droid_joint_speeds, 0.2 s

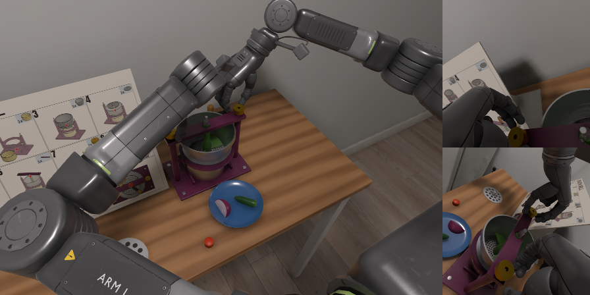R joints 89 22 -73 71 106 -75 -47, 552 -20 186, 3 1 -100, -5 100 1, 23, tips 15 30 124, 17 70 126, 6 64 125, -10 41 65, -21 39 59. L joints 87 36 -74 106 50 -101 84, 541 161 186, 0 0 -100, -92 -39 0, 29, tips 15 -22 124, 23 -65 125, 6 -66 125, -10 -40 65, -21 -39 59. Torso joints 267. Base. Camera 73 301 666, 57 -34 -75, -49 -87 2

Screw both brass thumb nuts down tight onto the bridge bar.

[0.08, 0.38, -0.25, 0.87, -0.83, 0.78, 2.06, 0.82, 0.002, 0.025, -0.008, -0.002, 0.029, -0.005, -0.001, -0.010, -0.003, 0.000, 0.000, -0.006, -0.001, 0.002, -0.005, -0.12, 0.46, 0.15, 0.15, 0.33, 1.07, -1.50, 0.91, 0.005, -0.059, -0.014, -0.005, 0.027, -0.008, 0.000, 0.030, -0.010, 0.001, -0.002, -0.019, 0.001, -0.003, -0.014, 0.002, 0.000, 0.000, 0.00]
